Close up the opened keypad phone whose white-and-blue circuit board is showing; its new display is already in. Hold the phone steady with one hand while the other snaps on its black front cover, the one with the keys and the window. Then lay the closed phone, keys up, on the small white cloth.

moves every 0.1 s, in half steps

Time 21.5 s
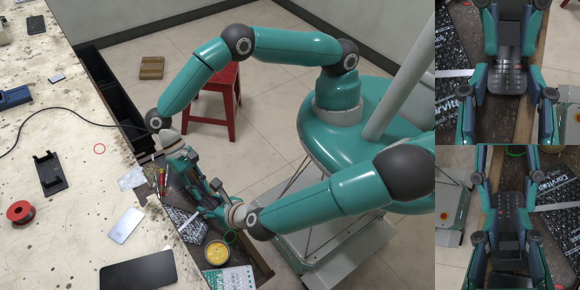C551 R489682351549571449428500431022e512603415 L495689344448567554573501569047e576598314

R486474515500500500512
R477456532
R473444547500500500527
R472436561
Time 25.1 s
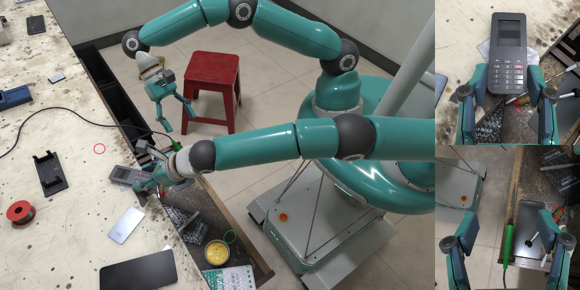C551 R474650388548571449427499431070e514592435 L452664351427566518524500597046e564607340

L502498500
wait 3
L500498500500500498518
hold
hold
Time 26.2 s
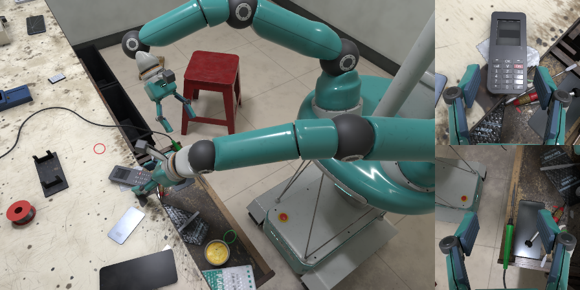C551 R474650388548571449427499431070e514592435 L452664351428567518524500597064e564608340

L504490501
L506484499500500502506
L515470497
L524458495500500500513
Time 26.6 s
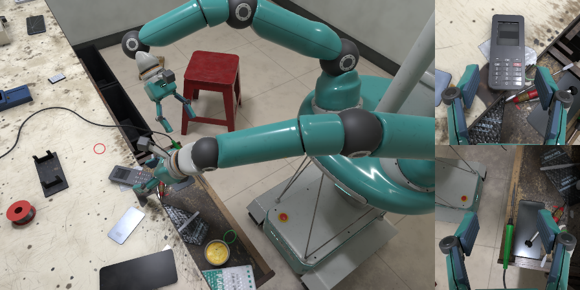C551 R474650388548571449427500431070e514592435 L454660350427566518524500597070e565603339

L537446492
L550442489500500500504
L556442488
L556446488
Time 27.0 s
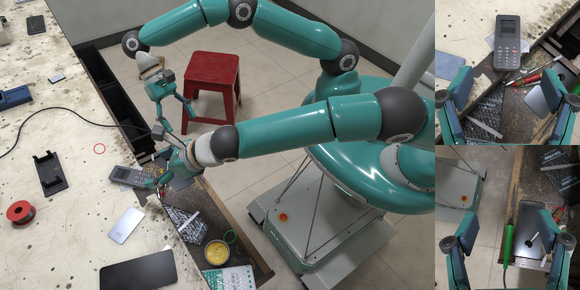C551 R474650388548571449427500431070e514592435 L465648347427566518524500597079e573586334

L543458489
L528470492
L515484497
hold
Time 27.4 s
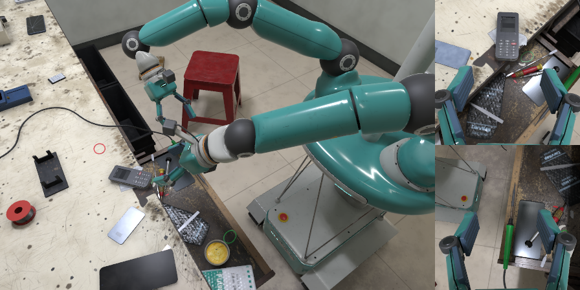C551 R474650388548571449427500431070e514592435 L470643346427566518524500597079e580578332

hold
hold
hold
hold
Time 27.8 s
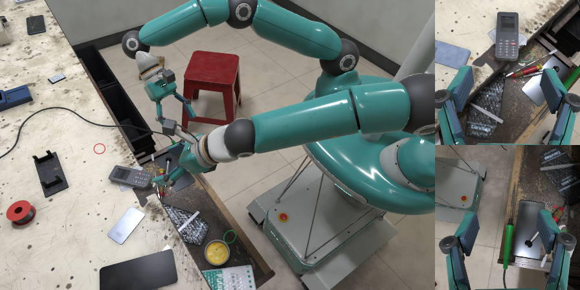C551 R474650388548571449427499431070e514592435 L470643346427566518524500597079e579578332

hold
hold
hold
hold
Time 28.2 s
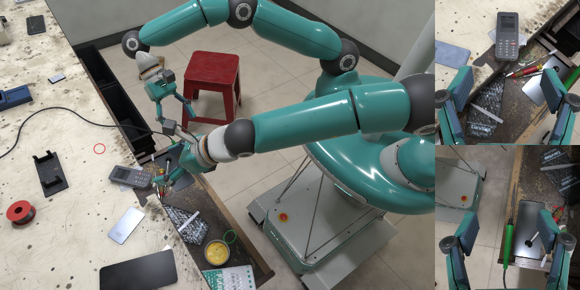C551 R474650388548571449427499431070e514592435 L470643346427566518524500597079e579578332

done
